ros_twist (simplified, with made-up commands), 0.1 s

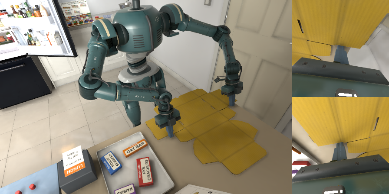R 488 -134 874, 28 -1 -96, 7 100 1, 0. L 521 279 874, 28 -1 -96, 8 100 1, 0. Base. Camera 866 -446 1513, -69 36 -63, 52 85 -8

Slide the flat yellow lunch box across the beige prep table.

right_twist: {linear: {x: -0.080, y: 0.026, z: 0.005}, angular: {x: 0.00, y: 0.00, z: 0.00}}
right_gripper: {position: 0.000}
left_twist: {linear: {x: -0.083, y: 0.023, z: 0.000}, angular: {x: 0.00, y: 0.00, z: 0.00}}
left_gripper: {position: 0.000}
cmd_vel: {linear: {x: 0.000, y: 0.000}, angular: {z: 0.00}}
